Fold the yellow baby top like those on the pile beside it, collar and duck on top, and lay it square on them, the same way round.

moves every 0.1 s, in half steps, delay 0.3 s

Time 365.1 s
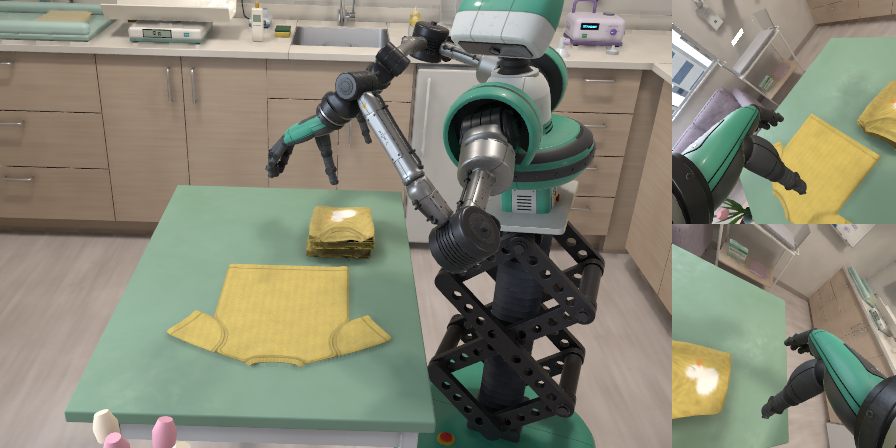C527 R509657674500600500407500538096t515488623i521606624m504606625r487607622l472604602e563616744 L488642582499600500592501461096t515512623i521394624m504394625r487393622l472396602e559650532

hold
B499502502
B498507506
B496515512
B495522518
B493529524
B490535529
B488539533
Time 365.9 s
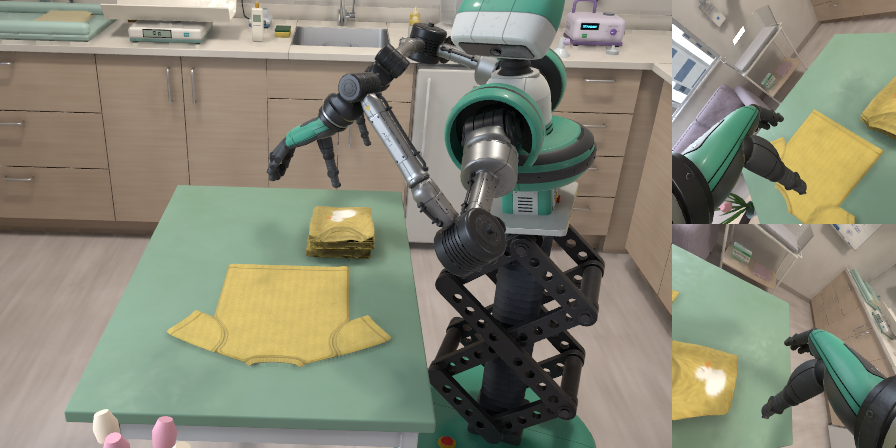C527 R508657665500600500406500535096t515488623i521606624m504606625r487607622l472604602e559616737 L490642573499600500594501465096t515512623i521394624m504394625r487393622l472396602e561650524

B488543537
B487546539
L500500498 B486548540
B486548541
B487547540
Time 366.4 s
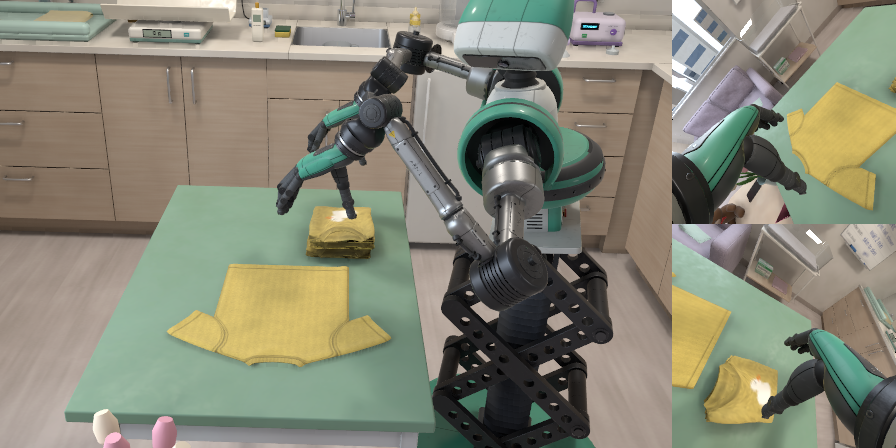C527 R504657629500600500403500523096t515488623i521606624m504606625r487607622l472604602e546616707 L498642535499600500597501477096t515512623i521394624m504394625r487393622l472396602e575650497

R502498502 B487545538
B488542536
B490538532
B492532527
B493526522
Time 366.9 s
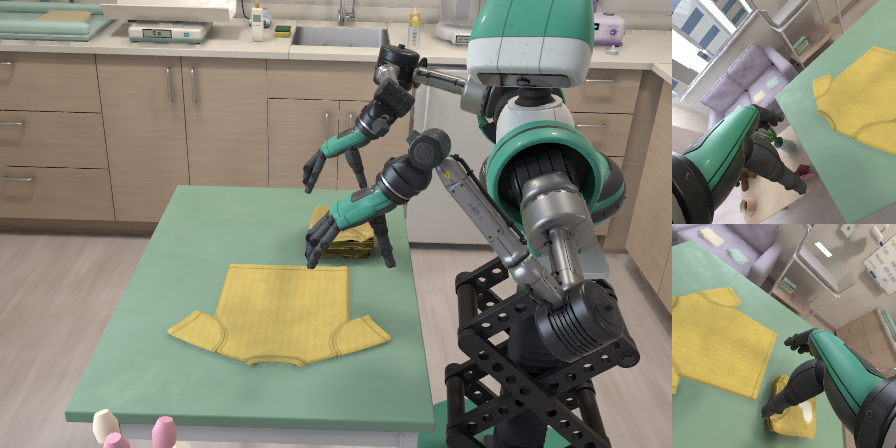C527 R505657588500600501400500508096t515488623i521606624m504606625r487607622l472604602e536616671 L513642494499600500600501491096t515512623i521394624m504394625r487393622l472396602e595650468

B495520517
B497512510
hold
hold
hold
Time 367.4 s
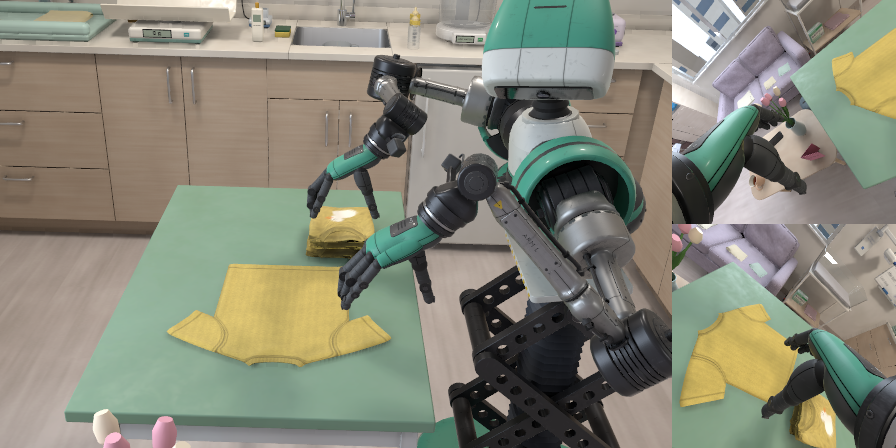C527 R508657567500600501400500501096t515488623i521606624m504606625r487607622l472604602e532616653 L523642474499600500600501498096t515512623i521394624m504394625r487393622l472396602e606651454

Le494508501
Le482520504
Le473526508
Le469530510
Le467530513
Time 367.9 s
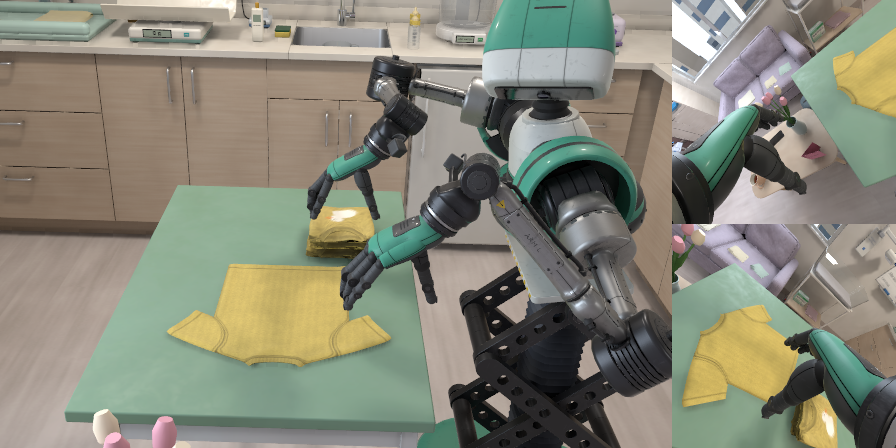C527 R508657567500600500400500501096t515488623i521606624m504606625r487607622l472604602e532616653 L523642474499600500600501498096t515512623i521394624m504394625r487393622l472396602e605652454

Le466530515
L500500502e462530515
Le460530518
R496500503t500504501i500496501m500496500r500496500l500497502 L493500505t500496501i500504501m500504500r500505500l500503502e467520513
R489500510t500510501i500490501m500490500r500490500l500493504 L477502511500502500500t500490501i500510501m500510500r500510500l500507504e490492497
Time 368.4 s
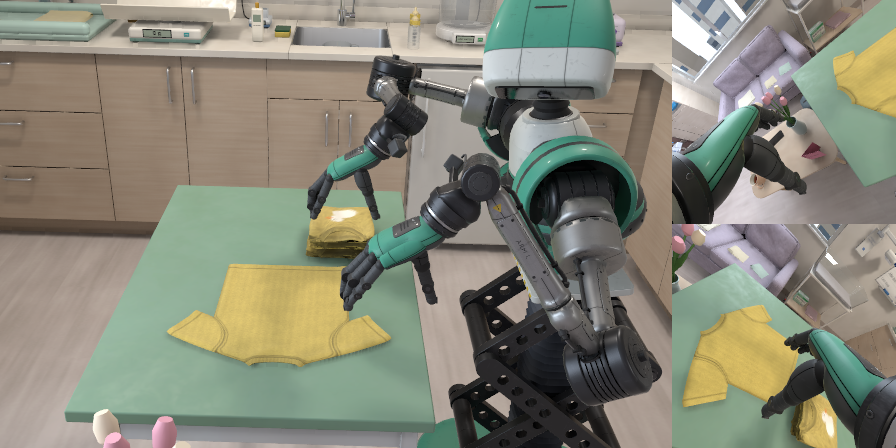C527 R508657567500600500400500501096t515488623i521606624m504606625r487607622l472604602e532616653 L523642474499600500600501499096t515512623i521394624m504394625r487393622l472396602e596661458

R480504519t500511501i500488501m500488500r500488500l500491504 L462506519500504500500t500489501i500512501m500512500r500512500l500509504e510468483
R475506524t500513500i500488500m500488500r500488500l501491504 L453510525t500487500i500512500m500512500r500512500l501509504e509458479
R471506524t500512500i500489500m500488500r500488500l501492503 L448512529500504500500t500488500i500511500m500512500r500512500l501508503e499458480
R467508525t500512500i500489500m500488500r500488500l500491502 L442514534t500488500i500511500m500512500r500512500l500509502
R465508525t500513500i500489500m500488500r500488500l500488501 L436514537500504502500t500487500i500511500m500512500r500512500l500512501
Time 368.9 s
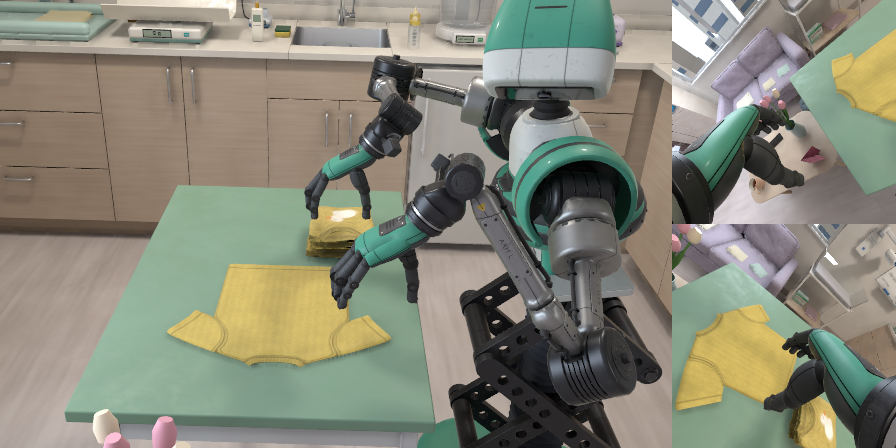C527 R504658570500600500400500501077t515501624i521592626m504593625r488593622l472595607e533616656 L516643478500600500600500497077t515499624i521408626m504407625r488407622l472405607e593657457

R461510528t500511500i500489500m500488500r500488500l500487500 L433514542500506502500t500489500i500511500m500512500r500512500l500513500e480440485
R465510527t500510500i500493500m500490500r500494500l500489500 L435514541500506502500t500490500i500507500m500510500r500506500l500511500e484422484
R473508522t500502500i500494500m500495500r500495500l500495500 L450514531t500498500i500506500m500505500r500505500l500505500e494418487
R478506515t500502500m500497500r500497500l500498500 L463512521t500498500m500503500r500503500l500502500e482468498
R482506513r500497500l500499500 L467508521503502504500r500503500l500501500e457528512
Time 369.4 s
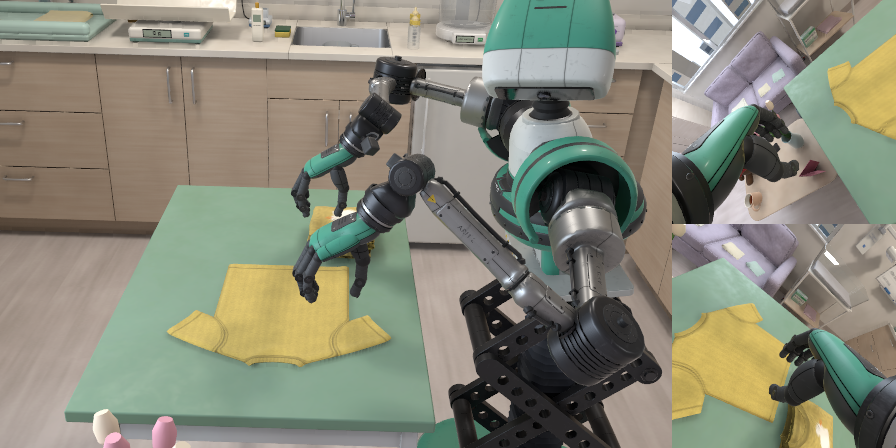C527 R496660577500600500400500501043t515518624i521576626m504576625r488576622l473578609e535618661 L501647487501600500600499492043t515482624i521424626m504424625r488424622l473422609e590645453

R481506511t500499500r500499500 L463508525t500501500r500501500e448542517
R472510516t500503500i500498500m500499500 L450516533500504500500t500497500i500502500m500501500
R461514526t500502500i500499500 L434520545500506500500t500498500i500501500
R454518531 L423524559500506502500
R451520529i500501500 L422528561498506502500i500499500m500499500
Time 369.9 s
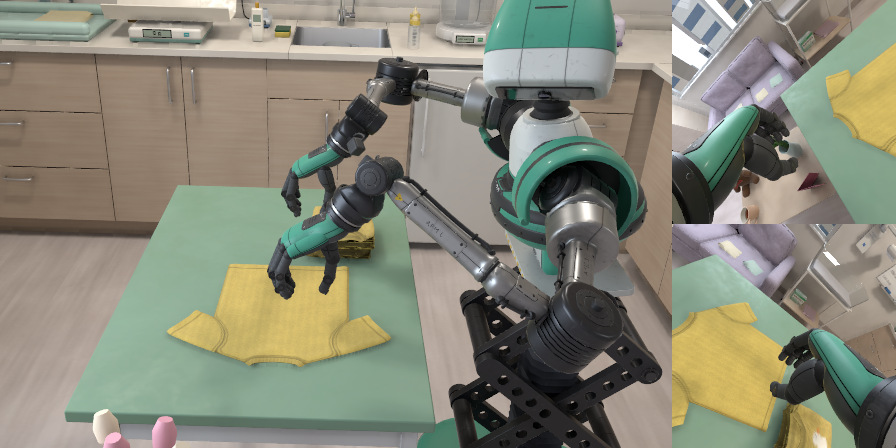C527 R489662581500600500400500501036t515520625i521571626m504571625r488572622l472574609e536620664 L489651495500600500600500490036t515480625i521429626m504429625r488428622l472426609e578643455

R451522527m500501500 L423530559498506502500
R453524525 L425532559498506502500
R453524525 L427536558500506502500
R453526523 L429538558500508502500
R454528520 L431538556500508502500
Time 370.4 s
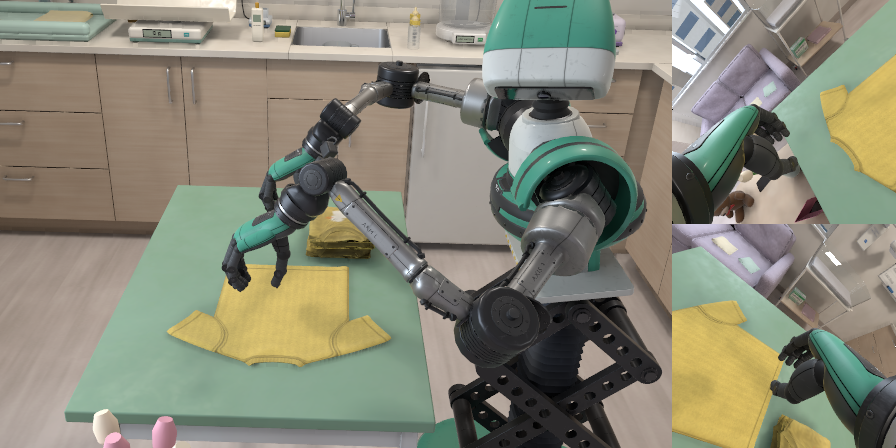C527 R476668589501600500400501501034t515522625i521571626m504572625r488572622l472574609e537623667 L469659511500600500599500484034t515478625i521429626m504428625r488428622l472426609e556651470

R458530520 L433538554500506502500
R460530518 L438542551500506502500
R462532517 L444544548500506502500
R466532515 L448544546500506502500
R467532513 L451544543500506502500
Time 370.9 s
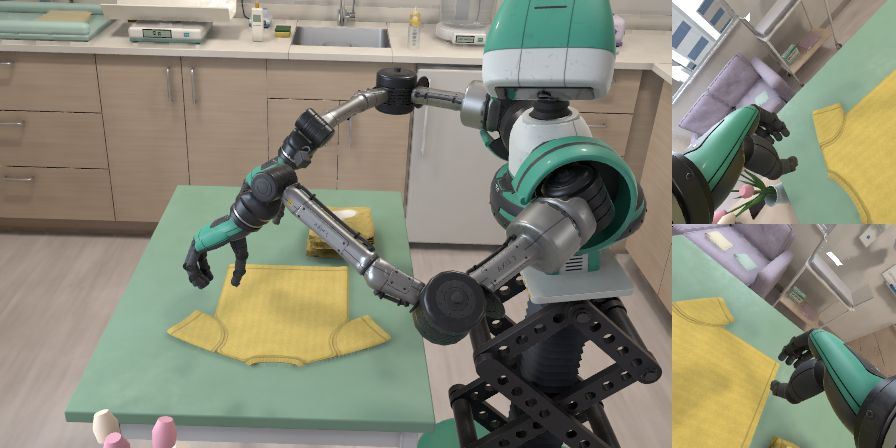C527 R464676595501600500400501501034t515522625i521571626m504572625r488572622l472574609e537627666 L451669526500600500597500478034t515478625i521429626m504428625r488428622l472426609e543653486

R471534510 L457544538500506502500
R473534510 L462546533500504502500
R477534509 L468546531500504502500
R481534507 L471544526500506502500
R484534504500502502500 L475542522
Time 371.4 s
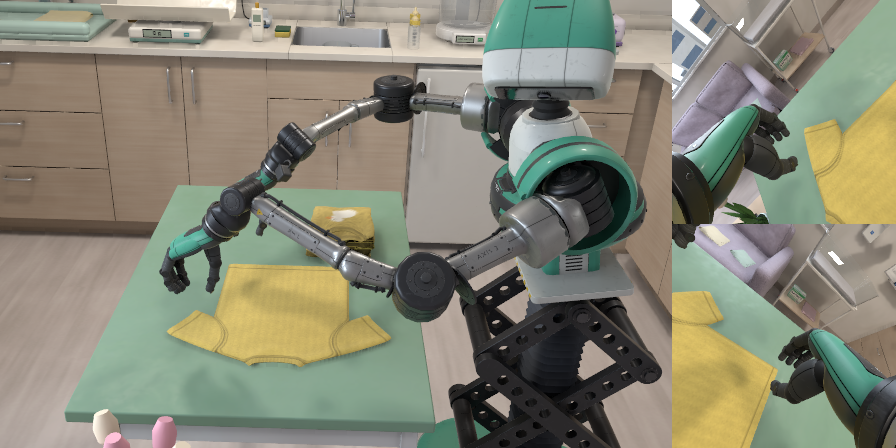C527 R457684598501600500400501501034t515522625i521571626m504572625r488572622l472574609e536630664 L439680537501600500596499473034t515478625i521429626m504428625r488428622l472426609e537653497

R486534504 L480542519500504500500
R488532504 L486540514500504500500
R492528503 L489538512500504502500
R494528501 L491534511500504502500
R496526501 L495532507500504500500
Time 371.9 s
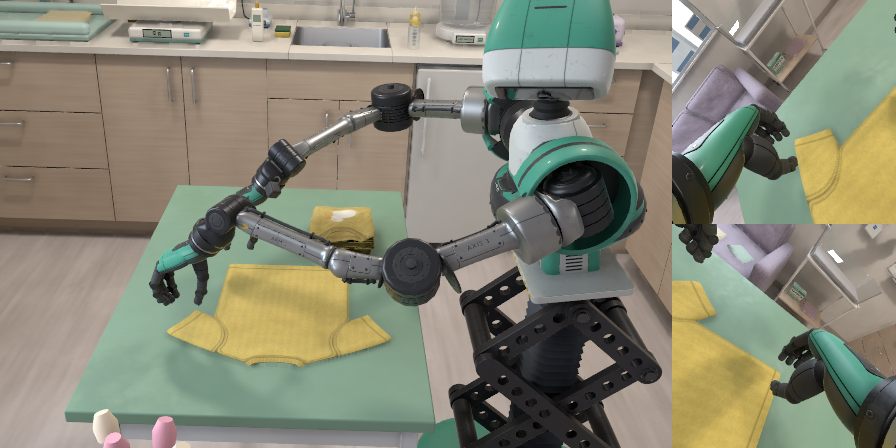C527 R451694600500600500400500502034t515522625i521571626m504572625r488572622l472574609e535635661 L432692545501600500595499468034t515478625i521429626m504428625r488428622l472426609e534653509

R498524500 L497528506500504500500
R500520500 L499526504
R500514500 L500518502500502502500
hold
hold
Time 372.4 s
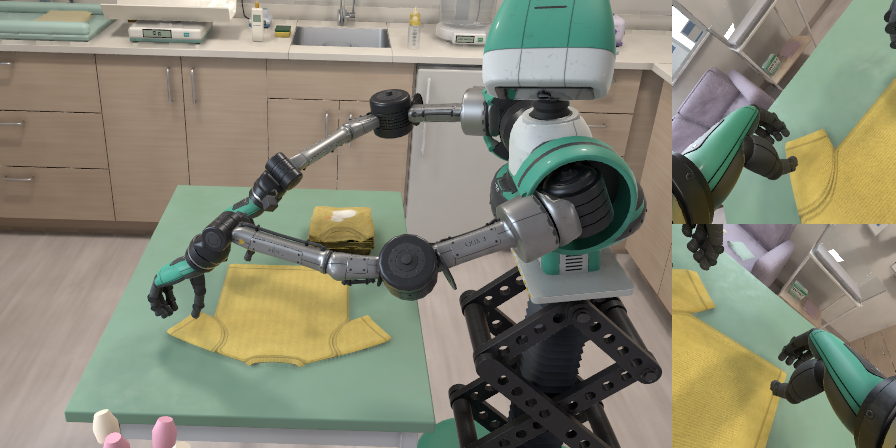C527 R450701600500600500400500502034t515522625i521571626m504572625r488572622l472574609e535638660 L431701547500600500594499465034t515478625i521429626m504428625r488428622l472426609e533654513

hold
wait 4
R502498498
L500498500
R500498500
hold
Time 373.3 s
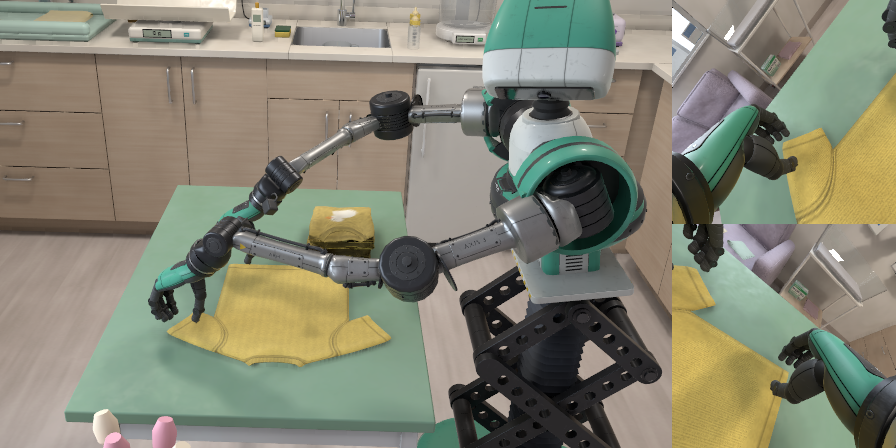C527 R450702600500600500400500502034t515522625i521571626m504572625r488572622l472574609e535638660 L431702547500600500593500464034t515478625i521429626m504428625r488428622l472426609e534655513

Rt500503500i500497500m500497500r500497500l500497500 Lt500497500i500503500m500503500r500503500l500503500
R498502500t500506499i500496499m500498499 L500502502t500494499i500504499m500502499
R496506503t500501500i500498500m500499500r500499500l500499500 L501506506t500499500i500502500m500501500r500501500l500501500
R494512503t500504500i500497500m500499500r500499500l500499500 L499510508t500496500i500503500m500501500r500501500l500501500
R494512503t501511498i500494499m500497500 L499512508t501489498i500506499m500503500
R496512501t500499500i500501500m500499500 L499512504t500501500i500499500m500501500
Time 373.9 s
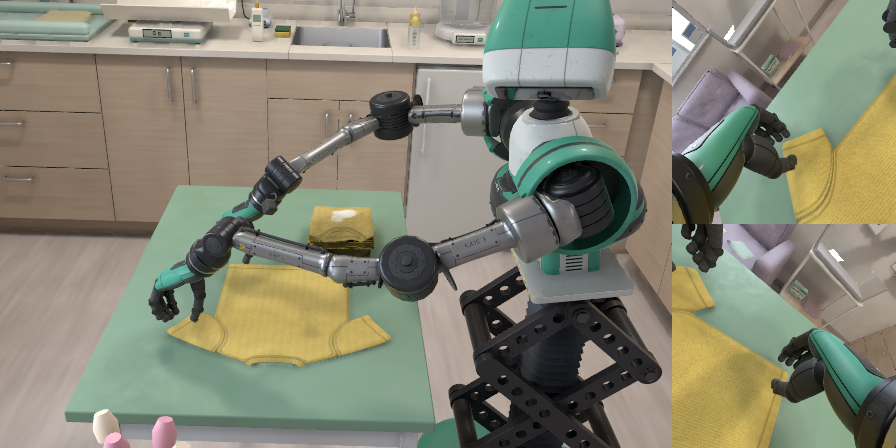C527 R450702600500600500400500502028t515526624i521568625m504570625r488570622l472571609e535638659 L431702547500600500593500464028t515474624i521432625m504430625r488430622l472429609e533655513

R498512500i500503500 L500512502500500498500t499504500i500497500
R500512500t499494501 L500510502
R500508502 L500508502i500499500
hold
hold
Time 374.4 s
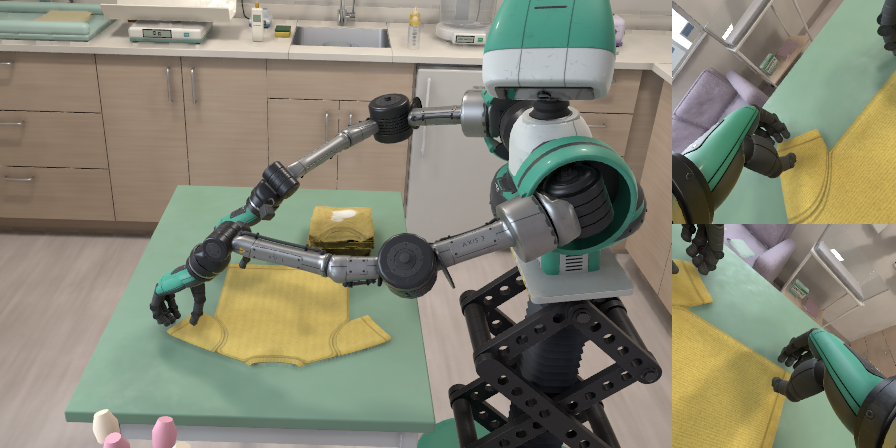C527 R449706600500600500400500502027t515526624i521568625m504569625r488569622l472571609e534640658 L431706549501600500593499464027t515474624i521432625m504431625r488431622l472429609e533655516

hold
R500502500 L502502500
R500504500 L502504500
R500506500 L500506500
R500504500 L500504500
L500502500
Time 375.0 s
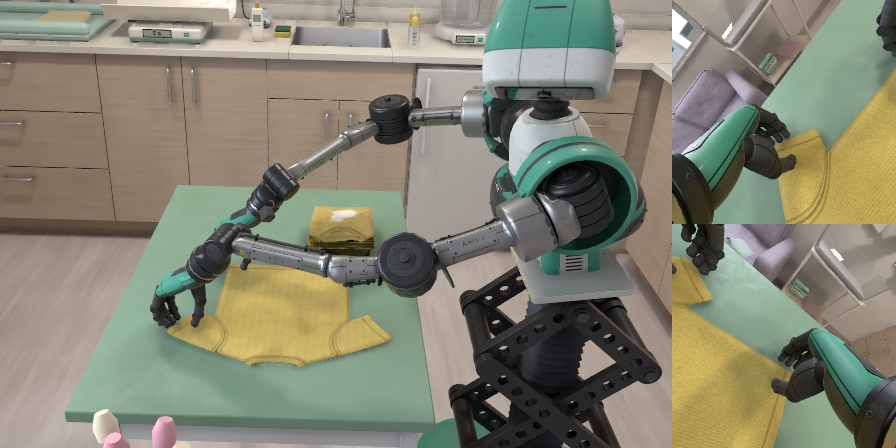C527 R449707600500600500400500502028t515526624i521569625m504569625r488569622l472571609e535641658 L431707549501600500593499464028t515475624i521432625m504431625r488431622l472429609e533655516

R502500500
hold
R500500500
hold
R500502500 L500502500
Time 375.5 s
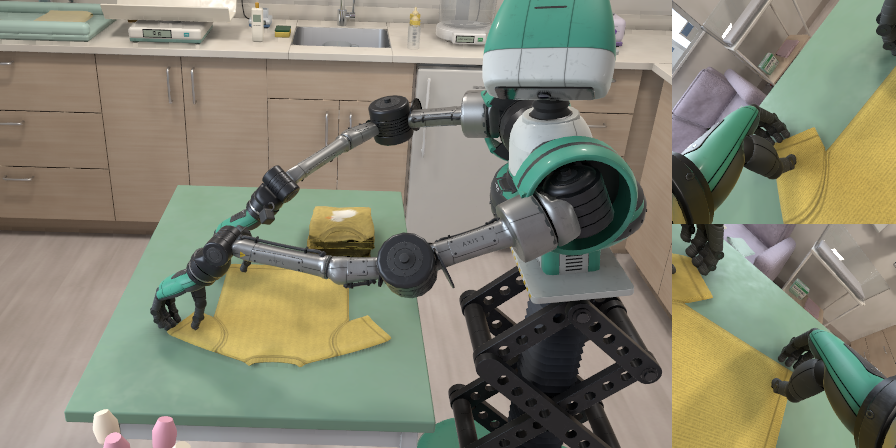C527 R449708600500600500400500502028t515526624i521569625m504569625r488569622l472571609e535641658 L431708549501600500593499464028t515475624i521432625m504431625r488431622l472429609e533655516

R502504500 L500504500
R502504500 L500504500
R500504500 L502506500
R500504500500500498500 Lt500497500i500501500r500505500l500504500
Rt500499500 Lt501493499i500503499m500501500l500505500
Lt501490498i500505499m500502500
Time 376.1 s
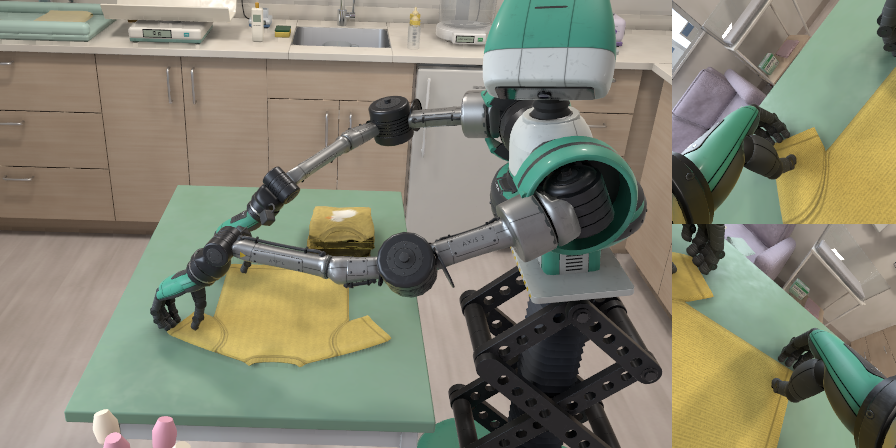C527 R449708600500600500400500502028t515526624i521569625m504569625r488569622l472571609e535641658 L431708549500600500593499464028t515475624i521432625m504432625r488431622l472429609e533655517

Lt501493498r500502500l500502500
Lt500498499i500501500r500502500l500502500
hold
Rr500499500l500499500 Lt500501501m500501501
Rt500501500r500496500l500496500 Lt500496500i500503500
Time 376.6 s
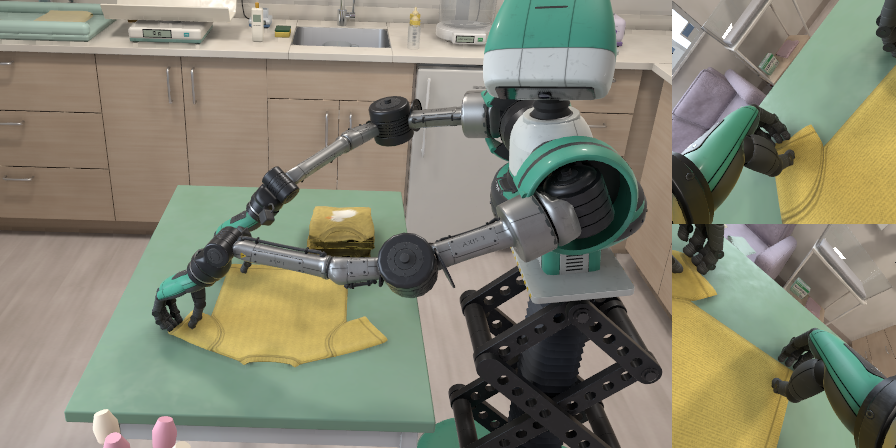C527 R449708600501600500400501502027t515526624i521569625m504569625r488569622l472571609e534641658 L431708549500600500593500464016t516466622i521436624m504434624r488437622l472435609e533655517

R502502500t501508498i500496499m500498499r500495500l500495500 L504504497t500494499m500502500r500501500l500501500
R504502499t500502500i500498500m500498500r500498500l500498500 L506504497t501487496i500508498m500504499r500502500l500502500
R504502499t501503500m500499500r500498500l500498500 L506502497t501489496m500504499r500503500l500503500
R506502499t501512497i500494499m500497500 L506502497t501486495i499508497m500505499
R506502501t503524491i500487496m500493498r500497500l500498500 Lt501491497r500502500
R504502501t503525489i499486495m500492497l501498500 L504500499t502486494i500510497m500504499r500502500l501502500
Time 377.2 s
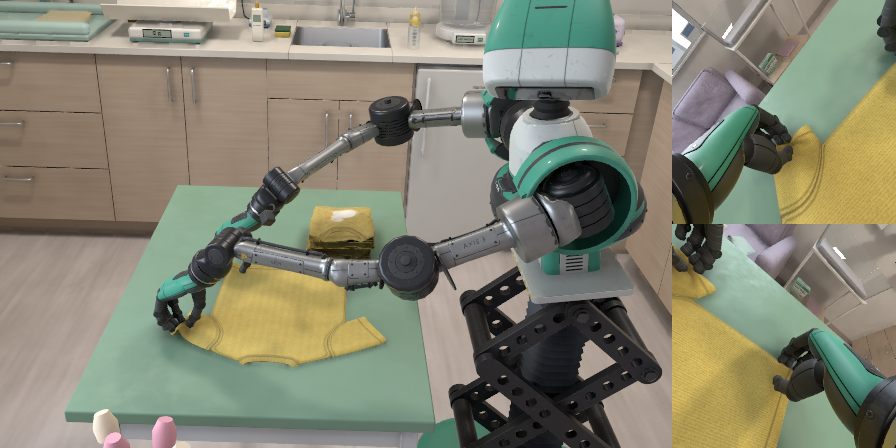C527 R449708600501600500400501502021t515531623i521566625m504567625r488565622l472567609e535641658 L431708549500600500593500464001t516457620i521442623m504439623r488439622l472438609e534656515

R504500499t502517493i499490497m500493498r500497500l501497500 L506500499t502486494i500511497m500504500r500502500
R506500499t501510496i499491497r500497500l500497500 L506500497t502485492i500513496m500504499r500502500l500502500
R506498499t501509496i500490497m500495499r500497500l500497500 L506500497t502484492m500505499r500502500l500502500
R504500499t501510496i500490497m500494499r500496500l500497500 L504502497t502483492i499514495r500502500l500503500
R504500499i500490497l500497500 L504502499m500505499r500502500
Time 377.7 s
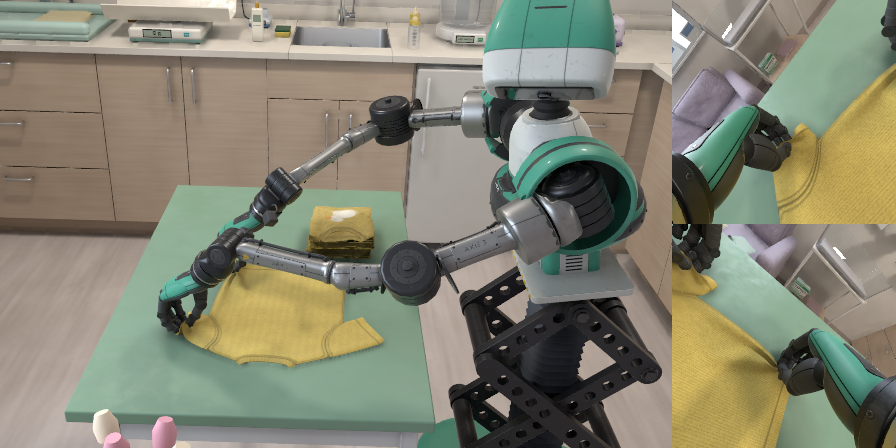C527 R451709600501600500400501502000t517551617i520557623m504560623r488561622l473563609e535641659 L433708548500600500593499464000t516455620i521442624m504443623r488443622l473440609e535658513

Rt502510495i500489496m501494498r500497500l500497500 L504502499t502483492i499515495r500502500l500502500
Rt502511495i499487496m501494498r500497500l500497500 Lm501505498r500502500
Ri499487495 Lr500502500l500502500
Rt502512495m500493498 Li498515494m500505498
Rt502513494i499486494r500499500l500498500 Lt502482491i498516494m500506498
